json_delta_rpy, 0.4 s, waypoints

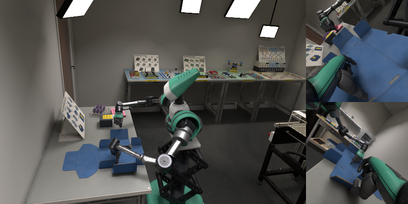R 474 -124 939, 0 52 -86, -1 86 52, 13, tips 17 27 106, 18 66 107, 6 44 74, -10 40 66, -21 39 60. L 495 169 865, 0 -2 -100, 10 99 -2, 65, tips 15 10 124, 15 -98 126, 7 -44 74, -9 -41 66, -21 -39 60. Base. Camera 493 1418 1845, -16 -90 -40, -99 14 7

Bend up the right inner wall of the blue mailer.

{"right": {"position": {"x": 3.1, "y": -9.0, "z": -27.1}, "rotation": {"roll": 4.0, "pitch": 0.4, "yaw": 0.9}, "grip": 0.08, "thumb": {"thumb_x": 0.0, "thumb_y": 5.0, "thumb_z": 0.0}, "index": {"index_x": 0.0, "index_y": -5.0, "index_z": 0.0}, "middle": {"middle_x": 0.0, "middle_y": 0.0, "middle_z": 0.3}, "ring": {"ring_x": -0.4, "ring_y": 0.1, "ring_z": -0.4}, "little": {"little_x": 0.4, "little_y": 0.1, "little_z": -0.3}}, "left": {"position": {"x": 0.3, "y": 3.7, "z": -16.2}, "rotation": {"roll": 1.0, "pitch": 0.8, "yaw": 0.0}, "grip": 0.53, "thumb": {"thumb_x": 2.2, "thumb_y": -2.3, "thumb_z": 0.0}, "index": {"index_x": 0.2, "index_y": 7.1, "index_z": 1.2}, "middle": {"middle_x": 0.0, "middle_y": -0.1, "middle_z": -0.2}, "ring": {"ring_x": 0.0, "ring_y": 0.0, "ring_z": 0.1}, "little": {"little_x": 0.5, "little_y": 0.1, "little_z": -0.6}}}
